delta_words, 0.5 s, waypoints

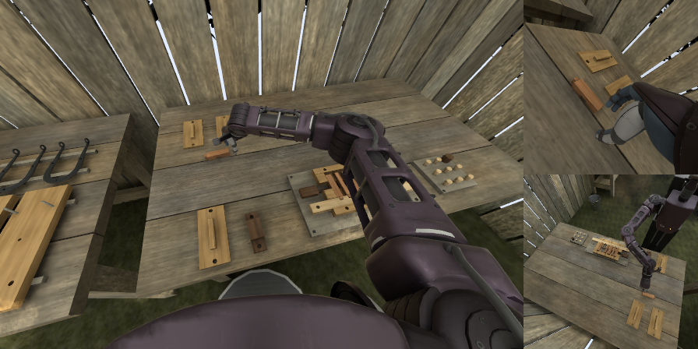R -110 458 446, 0 100 -1, -50 1 86, 41, tips 12 12 104, 20 66 106, 5 66 105, -8 34 55, -18 33 50. Base. Camera 536, 0 82 58, 100 0 0

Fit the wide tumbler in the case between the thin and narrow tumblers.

R left 63 down 16 away 22 cw 13 open 1t500500500i500500500m500501499r500500500l500500500 B500500500
